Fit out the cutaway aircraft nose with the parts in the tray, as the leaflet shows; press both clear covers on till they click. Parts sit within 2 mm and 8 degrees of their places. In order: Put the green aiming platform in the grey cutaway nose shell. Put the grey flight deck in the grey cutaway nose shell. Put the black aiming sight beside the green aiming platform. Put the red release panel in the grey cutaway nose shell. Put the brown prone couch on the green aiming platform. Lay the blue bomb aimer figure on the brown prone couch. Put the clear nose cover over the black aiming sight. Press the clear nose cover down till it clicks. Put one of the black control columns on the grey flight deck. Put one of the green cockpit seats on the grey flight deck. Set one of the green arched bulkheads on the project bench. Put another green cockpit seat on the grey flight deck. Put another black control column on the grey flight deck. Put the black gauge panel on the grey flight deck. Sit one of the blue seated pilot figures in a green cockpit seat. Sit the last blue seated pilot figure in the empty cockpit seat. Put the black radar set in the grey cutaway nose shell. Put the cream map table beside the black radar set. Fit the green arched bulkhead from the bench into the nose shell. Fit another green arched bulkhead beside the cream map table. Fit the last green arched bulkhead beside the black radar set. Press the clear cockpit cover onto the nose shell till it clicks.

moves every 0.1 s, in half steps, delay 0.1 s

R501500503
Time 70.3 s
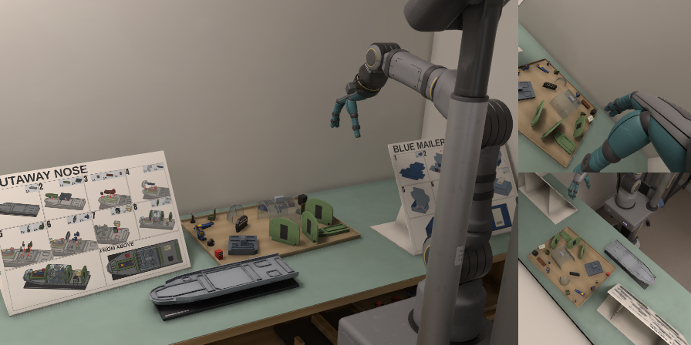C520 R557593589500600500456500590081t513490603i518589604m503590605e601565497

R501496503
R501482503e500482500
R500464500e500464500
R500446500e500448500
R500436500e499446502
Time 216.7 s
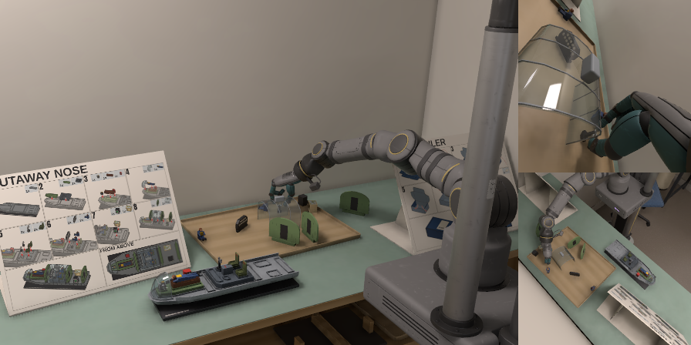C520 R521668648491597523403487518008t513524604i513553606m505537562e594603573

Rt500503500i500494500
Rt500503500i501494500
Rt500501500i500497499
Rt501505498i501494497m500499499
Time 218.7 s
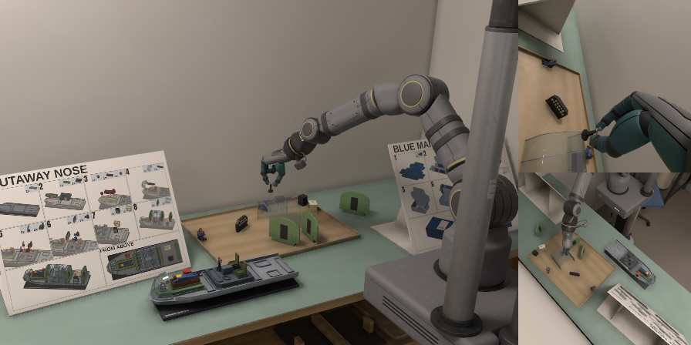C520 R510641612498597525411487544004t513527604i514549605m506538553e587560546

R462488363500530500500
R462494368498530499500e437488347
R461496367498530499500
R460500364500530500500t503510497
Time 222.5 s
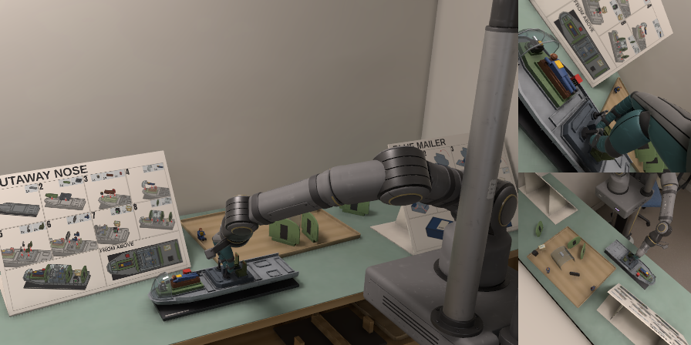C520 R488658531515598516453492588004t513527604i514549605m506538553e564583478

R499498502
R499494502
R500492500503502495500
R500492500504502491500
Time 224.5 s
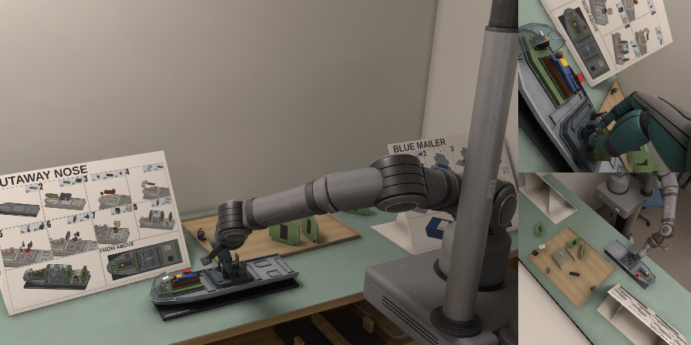C520 R487657531522595523451490587004t515527604i514549605m506538553e563586478

hold
hold
hold
Rt500505499i500495499
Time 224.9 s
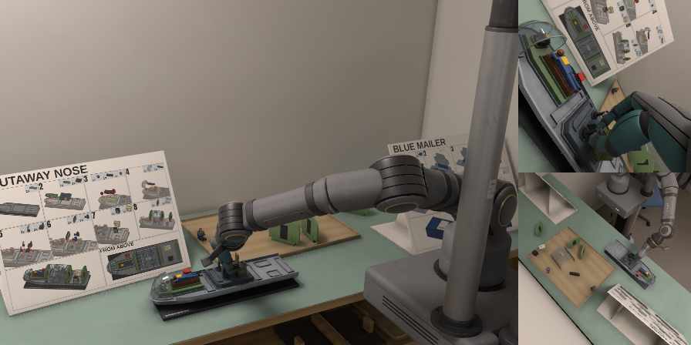C520 R487658531522595523451490587004t514527604i514549605m506538553e563586478

Rt501500500i500499500
Rt500499500i500501500
Rt500498500i500501500
Rt500498500i500502500
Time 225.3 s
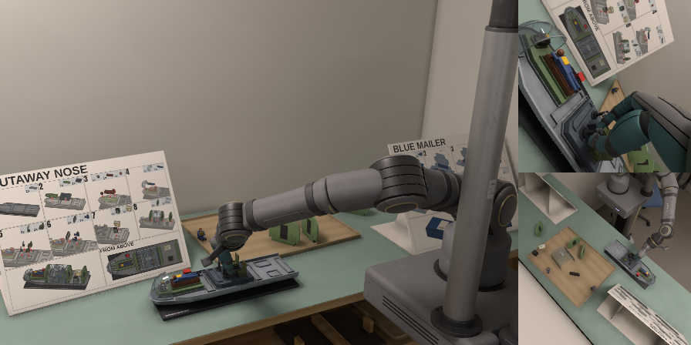C520 R487658531522595523451490587006t514525604i514550606m506538553e563586478

R502498501t500497500i500503500
Rt500496500i500505500
Rt500498500i500505500
Rt500500499i500505500m500499502
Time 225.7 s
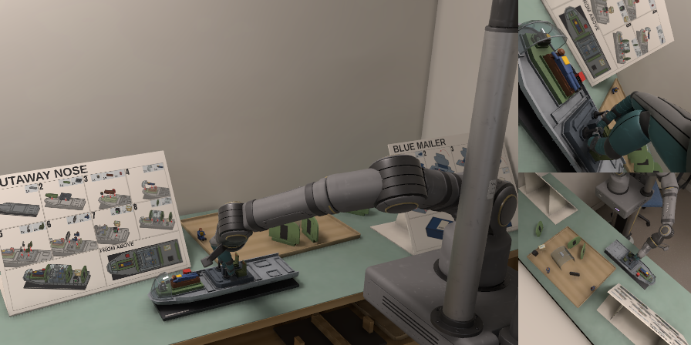C520 R487658531522595523451490587011t514522604i514553606m506538553e563586478

Rt499501500i499503500m500499505
Rt499500500m500498506
Rm500499506
R501494503m500500505
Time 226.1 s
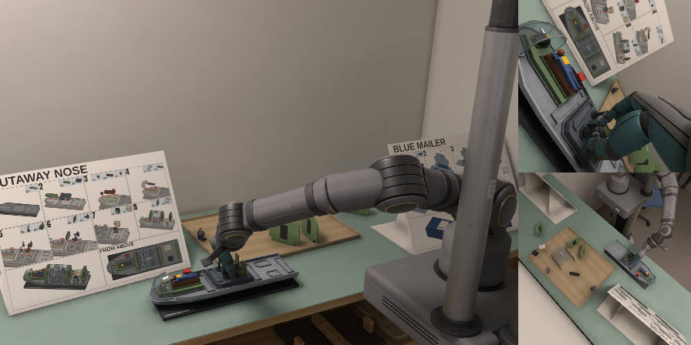C520 R487658531522595523451490587012t513522604i513557605m506536558e563586478

R501484503
R500472509499500502500
R502464519499498502500m500500501
R504462542496492503500i500499499
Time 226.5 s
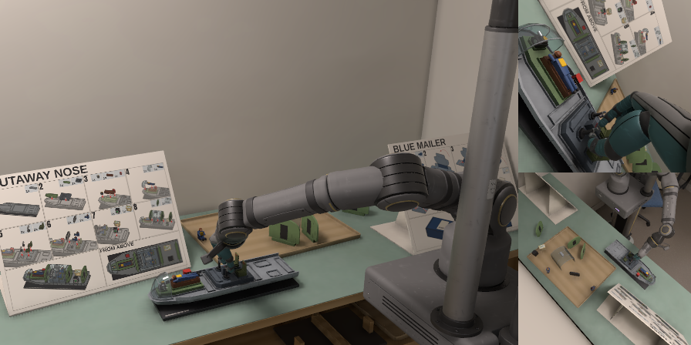C520 R487654532521595523451490587012t513522604i513557605m506536562e563584478

R507468568494486504500t500504500i500495499
R509478600492480507500t500501500i500498500
R511488628489476508500t500501500
R512498648487472509500t500505499i500496499m500500499
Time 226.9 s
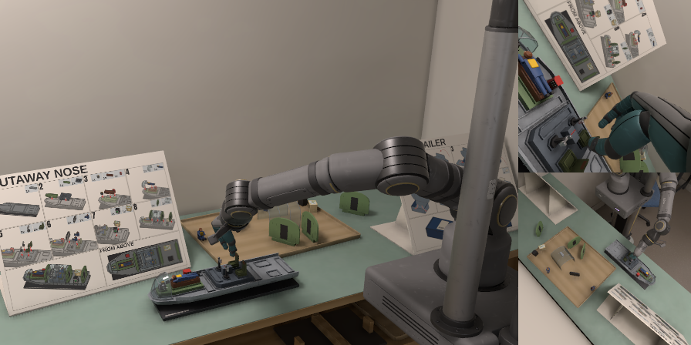C520 R488650546516597521443492582009t513524604i513555605m506536562e563576485

R511504659487470509500t499500500i500499500m500500501
R512512662484468510500t500503499i500496499m499500500
R512514662485468508500t500499501i500502501m500500501
R512516662485468508500t500502500i500499500
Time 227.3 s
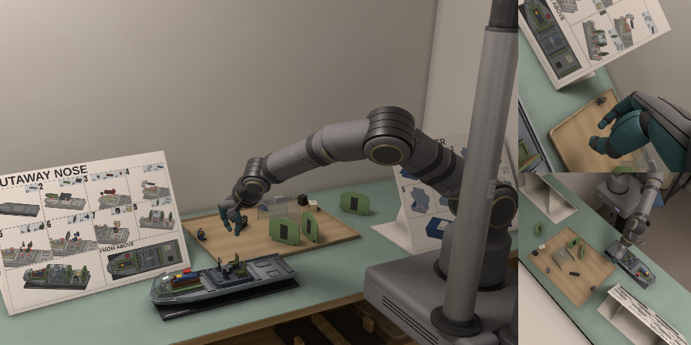C520 R490652573508599514429496570006t513526604i513552605m505536562e562569509

R512518662485468508500t501506499i501495499m500500498
R512522657485468508500t500499500i500501500m500501500
R510522652483470507500
R509524636486472506500i499504501m500500501
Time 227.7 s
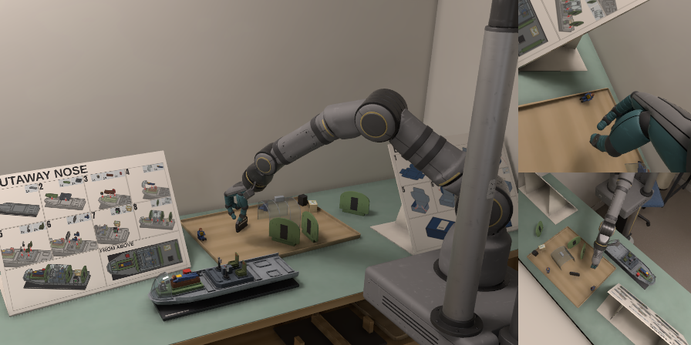C520 R491656600503600507417499556005t513527604i513552605m505537562e568573541

R508524615487476505500
R510524585491482505500
R507522555494488504500
R506516529496494503500
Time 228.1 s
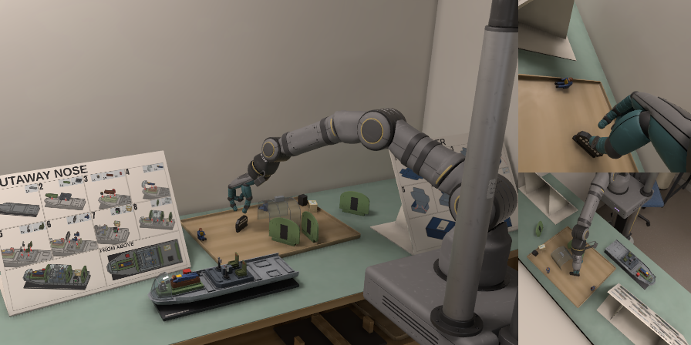C520 R492659615501600501412500547008t513525604i513554605m505537562e573588557

hold
hold
R500500500
hold
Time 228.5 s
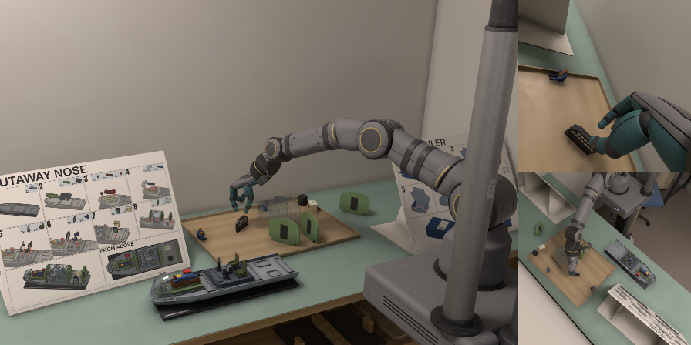C520 R493661618500600500411500545008t513525604i513554605m505537562e573591558

hold
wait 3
R503500499
hold
hold
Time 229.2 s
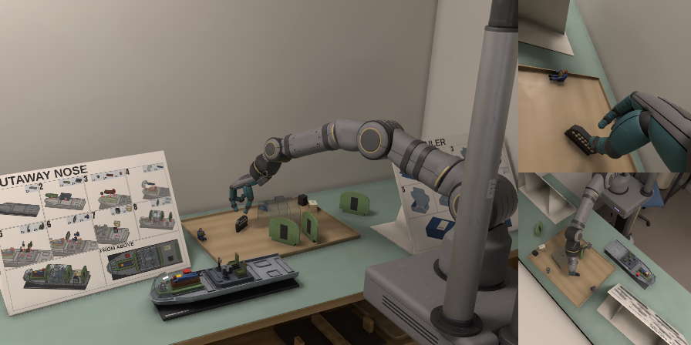C520 R492661618500600500411500545008t513525604i513554605m505537562e573591558

hold
R503504499
R504510500
R504522500
R504530502
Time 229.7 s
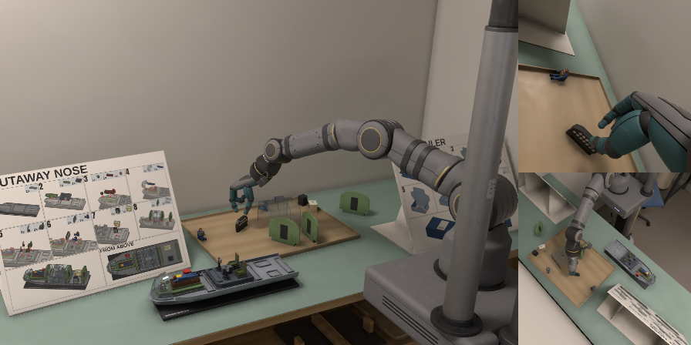C520 R493662618500600500411500545008t513525604i513554605m505537562e573591559

R502530501
R502524501t500501500i500497500
R502514501t500504500i501495500
R502508501i501495500
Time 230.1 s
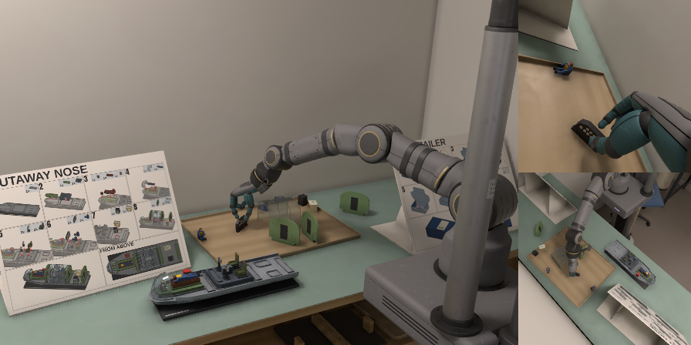C520 R493667618500600500411500545007t513525604i513553606m505537562e572594559

Ri501494500
Rt500503500i500495500
Rt500503501i500494500
Rt500499500i500498499
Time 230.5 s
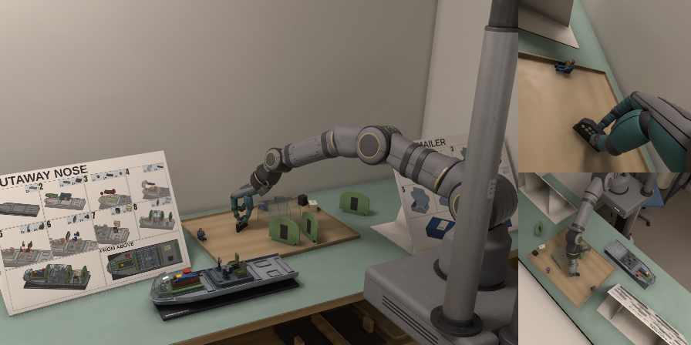C520 R493668618500600500411500545001t513529604i514547606m505536562e572594559

Rt500504499i501494498m500500499
R502498501t501509497i502491496m500500497
R502490501t501511496i502490496
R501478498m500500497
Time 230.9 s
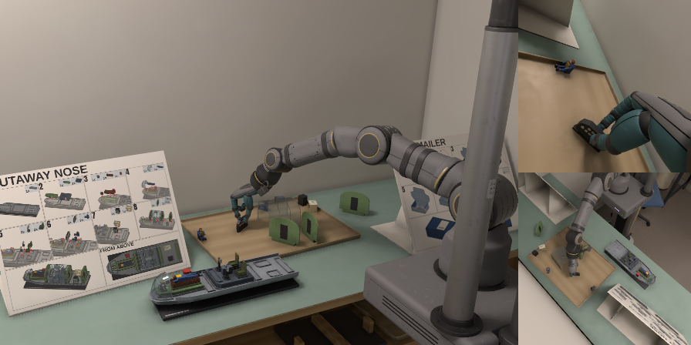C520 R493668618500600500411500545000t513529604i514545605m505537560e572594559

R500466487500496500500t501511496i502490496m500500497
R497460470500492500500i501489496
R492456443500482500500m500500497
R489454419498474499500
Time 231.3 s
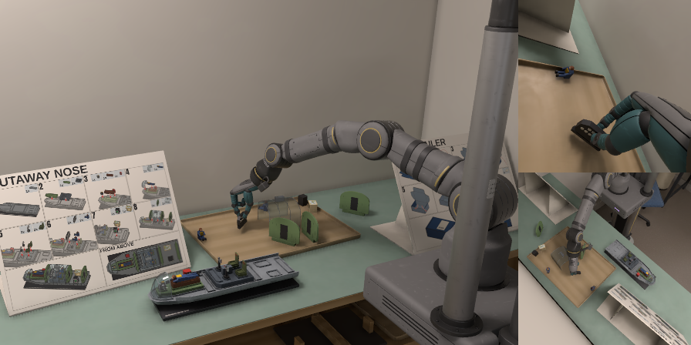C520 R492662614500600500409500541000t513530604i514545605m505537557e573587558

R485452390498464499500
R481450370500460500500m500500498
R479452356500456500500
R479454352500452500500
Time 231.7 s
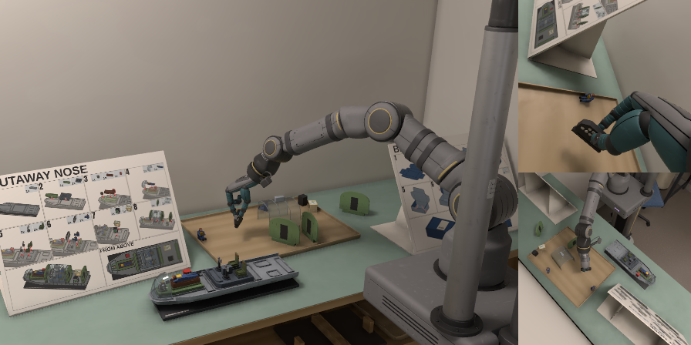C520 R489654593500600501402500520000t513530604i514545605m506537554e577575553

R480460350498452499500m500501498
R478464349498450499500
R477470346498452499500
R477474346498452499500
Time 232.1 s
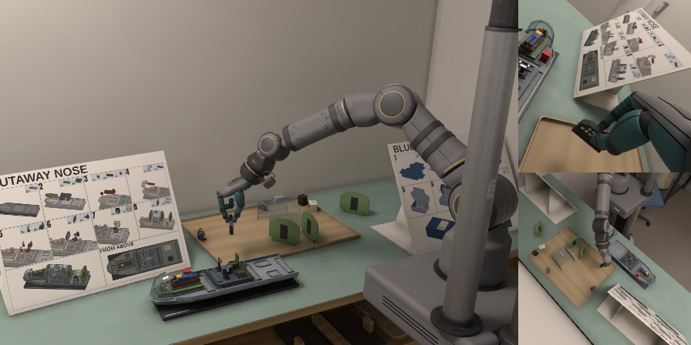C520 R485648567500600501400501491000t513530604i514545605m506538553e578568548

R477482351497452501500
R480492359497454501500
R484506378499460502500
R487518400500468500500
